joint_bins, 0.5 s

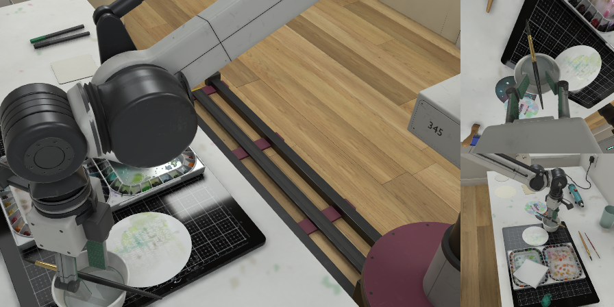R joints 8 53 116 0 90 40, 850 -114 68, 0 0 -100, -74 -67 0, 38. Torso joints 254. Camera 895 299 644, -39 -61 -69, -85 53 1

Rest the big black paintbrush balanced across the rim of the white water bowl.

128 113 99 128 128 128 77 128
